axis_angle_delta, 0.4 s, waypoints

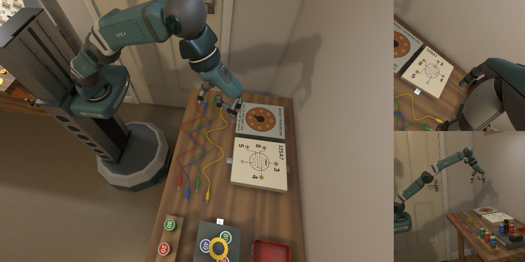R 652 -237 1142, -22 -6 -97, 96 -20 -21, 50, tips 15 2 124, 16 92 125, 6 43 75. Base. Camera 675 -560 1556, -13 50 -85, 98 17 -5

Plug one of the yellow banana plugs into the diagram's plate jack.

position: -0.3 -4.1 -5.0; gripper: 3.9; thumb: -0.1 0.8 -1.0; index: -0.1 -0.8 -1.0; middle: 0.0 0.0 0.0
base: 0.0 0.0 0.0
